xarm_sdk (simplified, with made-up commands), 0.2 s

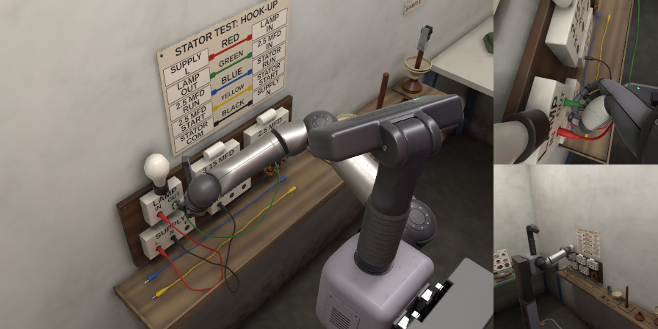R 564 63 219, 72 43 -55, -11 -71 -70, 0, tips 11 34 90, 15 52 93, 6 38 52, -9 36 47. Base. Camera -167 515 1181, 52 -50 -70, -70 -71 -1
arm.set_servo_cartesian([563.5, 62.8, 219.3, -127.9, -27.3, -39.1])
arm.set_gripper_position(0)
arm.move_thumb(11.1, 33.8, 90.0)
arm.move_index(14.6, 51.7, 93.1)
arm.move_middle(5.7, 37.8, 52.5)
arm.move_ring(-8.9, 36.4, 47.2)
base.move(0.0, 0.0, 0.0)

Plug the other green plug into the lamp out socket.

arm.set_servo_cartesian([562.7, 61.9, 219.6, -127.8, -27.5, -39.2])
arm.move_thumb(17.6, 52.3, 74.5)
arm.move_index(20.6, 27.2, 73.6)
arm.move_middle(5.7, 37.3, 54.9)
arm.move_ring(-8.9, 35.3, 48.6)
base.move(0.1, 0.0, 0.0)
